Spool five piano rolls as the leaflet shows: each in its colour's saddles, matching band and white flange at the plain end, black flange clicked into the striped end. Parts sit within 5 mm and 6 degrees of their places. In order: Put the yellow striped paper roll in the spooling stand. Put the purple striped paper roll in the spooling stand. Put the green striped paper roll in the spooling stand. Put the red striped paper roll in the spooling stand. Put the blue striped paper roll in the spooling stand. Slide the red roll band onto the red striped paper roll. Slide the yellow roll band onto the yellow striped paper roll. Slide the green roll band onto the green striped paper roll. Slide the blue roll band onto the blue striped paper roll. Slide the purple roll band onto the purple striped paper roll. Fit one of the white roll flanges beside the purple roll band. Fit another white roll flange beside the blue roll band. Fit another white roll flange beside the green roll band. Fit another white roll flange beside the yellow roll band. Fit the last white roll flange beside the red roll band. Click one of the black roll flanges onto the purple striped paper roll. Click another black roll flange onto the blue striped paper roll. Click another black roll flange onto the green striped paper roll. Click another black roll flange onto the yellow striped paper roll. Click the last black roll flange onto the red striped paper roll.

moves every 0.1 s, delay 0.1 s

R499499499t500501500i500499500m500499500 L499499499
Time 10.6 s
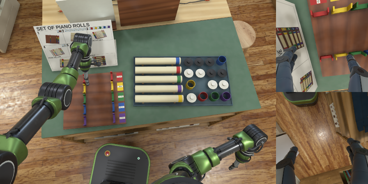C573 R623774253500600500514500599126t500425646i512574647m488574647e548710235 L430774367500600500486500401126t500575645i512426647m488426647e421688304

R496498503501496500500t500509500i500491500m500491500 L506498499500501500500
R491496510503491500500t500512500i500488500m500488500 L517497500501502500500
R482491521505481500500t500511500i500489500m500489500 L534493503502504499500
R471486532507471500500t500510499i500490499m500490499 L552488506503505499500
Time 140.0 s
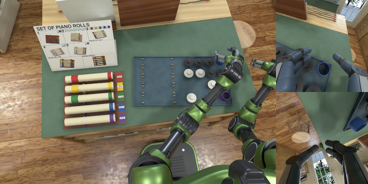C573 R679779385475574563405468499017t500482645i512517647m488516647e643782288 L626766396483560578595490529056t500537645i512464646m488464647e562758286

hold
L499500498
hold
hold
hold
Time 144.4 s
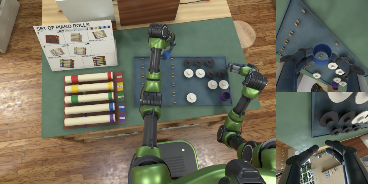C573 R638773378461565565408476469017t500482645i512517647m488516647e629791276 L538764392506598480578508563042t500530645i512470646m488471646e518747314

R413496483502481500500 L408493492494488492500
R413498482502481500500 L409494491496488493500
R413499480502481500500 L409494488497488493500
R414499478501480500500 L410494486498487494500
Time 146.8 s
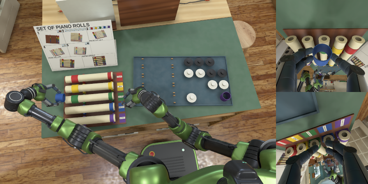C573 R481777324433574495491486401017t500482645i512517647m488516647e579783272 L388769323553585502499499600042t500530645i512470646m488471646e436743270

R486530496499499500500 L485535459499493498500
R490521498 L497541476
R490510499 L504539489499498500500
R490504499 L505531496
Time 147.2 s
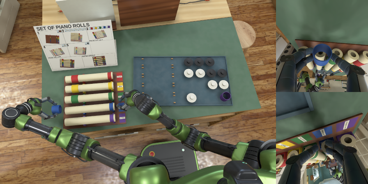C573 R475786322434575493493485401017t500482645i512517647m488516647e577782271 L383780311555583505491500600042t500530645i512470646m488471646e434747261

R493501499 L504519498
hold
hold
hold
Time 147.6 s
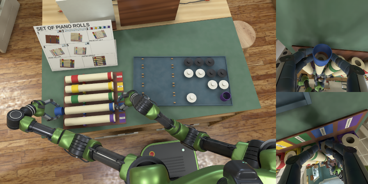C573 R473786322434575493493485401017t500482645i512517647m488516647e576781271 L384787310556583505491500600042t500530645i512470646m488471646e435750260

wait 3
L503498499
R502499499 L504498499
hold
hold
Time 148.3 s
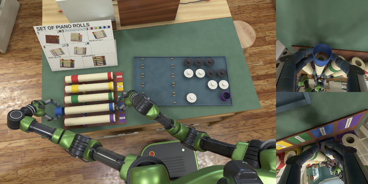C573 R472786322434575493493485401017t500482645i512517647m488516647e576781271 L384787310555583505490500600042t500530645i512470646m488471646e436751260

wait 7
L502498499
L503498499500500501500
L504498499500500502500
L505497499500500503500
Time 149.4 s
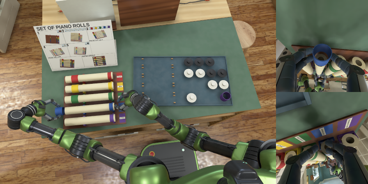C573 R473786322434575493493485401017t500482645i512517647m488516647e576782271 L385787310555583505490500600042t500530645i512470646m488471646e436751260

L505497499500500503500
L505497499500500504500
L504497499500500504500
L504497499500500504500
